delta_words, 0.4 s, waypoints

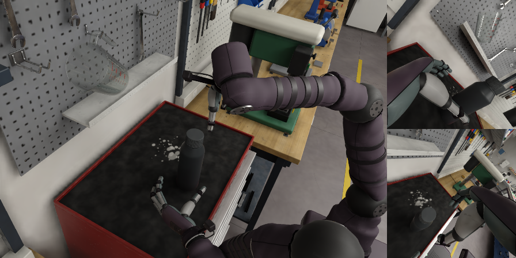R 112 500 649, 0 100 -1, 15 1 99, 80, tips 15 -6 140, 24 89 141, 7 89 141, -9 32 70, -22 32 63. L 49 703 561, 13 0 99, 99 0 -13, 114, tips 15 24 137, 21 -109 141, 4 -109 141, -12 -109 136, -28 -111 118. Camera 826, 8 65 76, 99 -12 0

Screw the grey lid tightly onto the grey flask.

R right 1 up 1 tipaway 0 open 1t500500500i500500500m500500500r500500500l500500500 L left 3 up 3 near 12 tipaway 0 close 1t500501500i500500500m500499500r500499500l500500500
